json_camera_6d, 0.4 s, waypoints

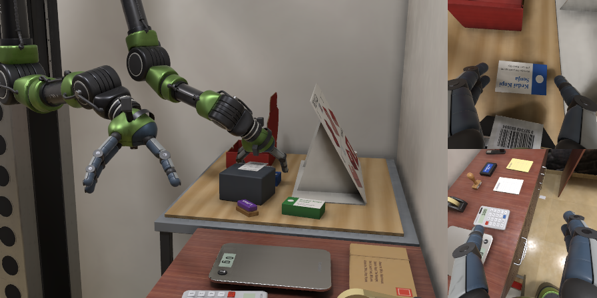R -160 55 939, 9 80 -59, -99 3 -12, 126, tips 0 -75 146, 12 74 147, -12 74 147. L 113 52 1550, 17 64 75, 96 6 -27, 109, tips 0 64 146, 12 -63 147, -12 -63 147. Base. Camera 468, 0 -97 -23
{"right": {"position": [-0.160, 0.055, 0.939], "rotation": [0.078, -0.595, -0.800, -0.993, 0.027, -0.117], "gripper": 0.126, "thumb": [0.000, -0.075, 0.146], "index": [0.012, 0.074, 0.147], "middle": [-0.012, 0.074, 0.147]}, "left": {"position": [0.113, 0.052, 1.550], "rotation": [0.216, -0.767, 0.605, 0.961, 0.058, -0.270], "gripper": 0.109, "thumb": [0.000, 0.064, 0.146], "index": [0.012, -0.063, 0.147], "middle": [-0.012, -0.063, 0.147]}, "base": [0.000, 0.000, 0.000]}

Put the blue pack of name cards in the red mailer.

{"right": {"position": [-0.160, 0.055, 0.939], "rotation": [0.078, -0.595, -0.800, -0.993, 0.027, -0.116], "gripper": 0.126, "thumb": [0.000, -0.075, 0.146], "index": [0.012, 0.074, 0.147], "middle": [-0.012, 0.074, 0.147]}, "left": {"position": [0.115, 0.075, 1.566], "rotation": [0.217, -0.765, 0.606, 0.961, 0.057, -0.272], "gripper": 0.106, "thumb": [0.000, 0.062, 0.145], "index": [0.012, -0.061, 0.147], "middle": [-0.012, -0.061, 0.147]}, "base": [0.000, 0.000, 0.000]}
